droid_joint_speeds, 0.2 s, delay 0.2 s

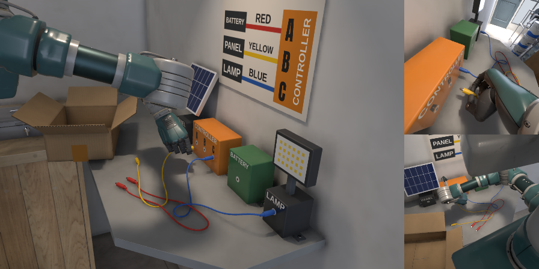R joints 73 18 -102 93 -129 104 4, 534 -50 961, 39 7 -92, -10 -99 -12, 0, tips 17 36 106, 19 56 108, 7 45 63, -10 42 56, -22 42 51. Torso joints 843. Base. Camera 87 -869 1410, 48 79 -38, 86 -51 3

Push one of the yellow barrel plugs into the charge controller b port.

[0.00, 0.01, 0.03, -0.04, 0.02, -0.04, -0.03, 1.00, -0.005, -0.040, 0.025, -0.011, 0.035, 0.030, 0.000, 0.005, -0.005, 0.000, 0.005, -0.005, 0.000, 0.000, 0.000, 0.001, 0.000, 0.000, 0.00]
